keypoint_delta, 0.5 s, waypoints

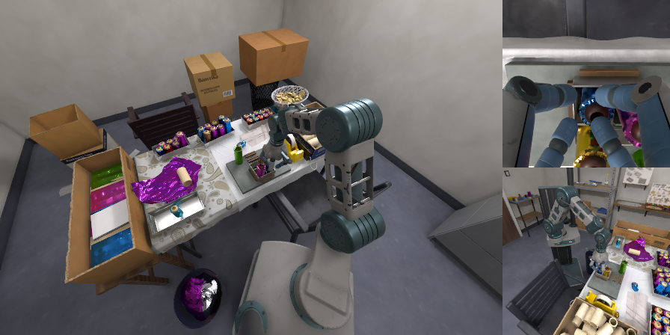R 104 664 499, -1 100 1, -97 -1 26, 28, tips 0 -26 158, 26 0 157, 0 20 154, -26 0 158. Base. Head 19 54. Camera 766, 0 81 59, 100 0 0

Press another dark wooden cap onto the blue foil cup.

R496491501516499495493501501t500500500i500500500m500512506r500500500 B500500500
